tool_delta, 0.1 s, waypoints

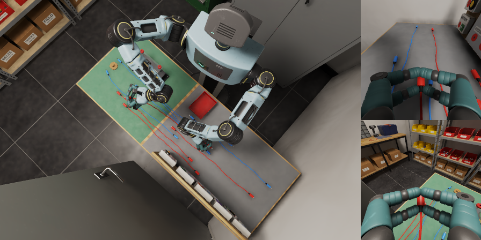R -269 1051 272, -88 47 5, 5 0 100, 0, tips 19 -7 109, 19 7 108, -19 10 109, -19 -11 109. L 178 1293 30, 70 48 -54, -61 0 -79, 0, tips 19 3 108, 19 -5 110, -19 -10 110, -19 10 110. Base. Camera 2213, 0 99 15, 100 0 0

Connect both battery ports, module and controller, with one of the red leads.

R500499500500500501500t500501500i500499499m500497498r500503498 L557507483492501505500t500486484i500523471m500524472r500475472 B500500500
